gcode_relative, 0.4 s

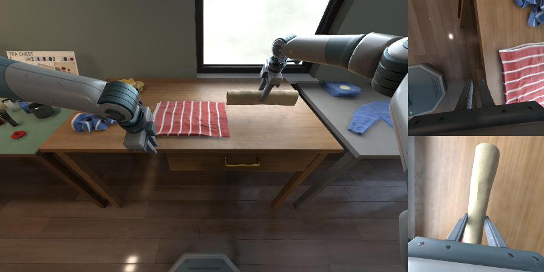R 843 -296 916, 31 0 -95, -95 0 -31, 47. L 509 190 889, 28 0 -96, 96 0 28, 20. Base. Head 0 45. Camera 138 0 1329, 70 0 -71, 0 -100 0

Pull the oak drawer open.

T1 G91 G1 X0.0 Y0.0 Z0.0 A0.0 B0.0 C0.0 S37.4
T2 G91 G1 X0.3 Y0.5 Z-0.3
M100 (base) -4.6 -2.6 0.0
